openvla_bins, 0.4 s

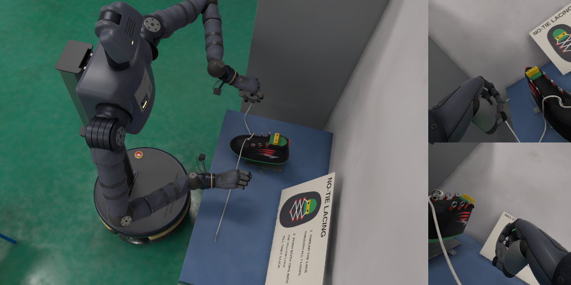R 137 151 1693, 81 25 53, 59 -34 -73, 4, tips 17 33 106, 18 61 108, 6 44 74, -10 40 66, -21 39 59. L 169 -167 1736, 35 58 73, -91 2 42, 0, tips 18 -36 106, 19 -51 108, 6 -45 63, -10 -43 56, -22 -42 51. Base. Camera 1637, 4 -49 -87

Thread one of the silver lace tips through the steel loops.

128 128 128 128 128 128 12 128 128 128 128 128 128 128 128 128 128 128 128 128 128 128 124 181 141 146 91 129 0 128 128 128 128 128 128 128 128 128 128 128 128 128 128 128 128 128 128
